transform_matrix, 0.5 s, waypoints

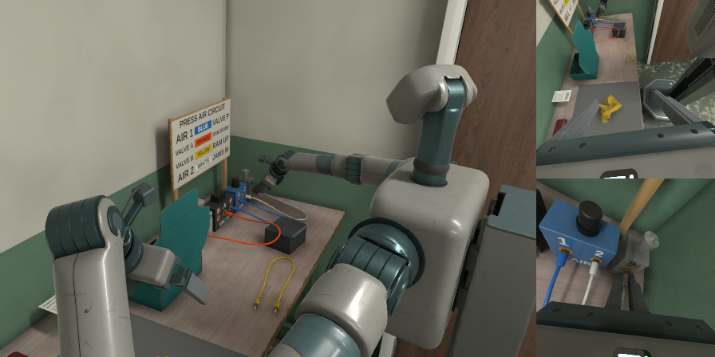R 861 -642 858, 65 -19 -74, 16 -91 37, 13. L 367 386 1186, 16 -62 -77, -97 -26 0, 128. Base. Camera -87 813 1649, 48 -78 -39, -84 -54 5
right matrix: 0.746 0.161 0.646 0.861 0.361 -0.913 -0.189 -0.642 0.559 0.374 -0.740 0.858; gripper: 0.013
left matrix: 0.198 -0.966 0.164 0.367 -0.739 -0.257 -0.622 0.386 0.644 0.002 -0.765 1.186; gripper: 0.128
base: 0.000 0.000 0.000

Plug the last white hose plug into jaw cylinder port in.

right matrix: 0.746 0.165 0.645 0.881 0.362 -0.914 -0.185 -0.637 0.559 0.371 -0.741 0.859; gripper: 0.000
left matrix: 0.197 -0.966 0.165 0.365 -0.739 -0.257 -0.623 0.386 0.644 0.001 -0.765 1.186
base: -0.001 0.000 -0.004
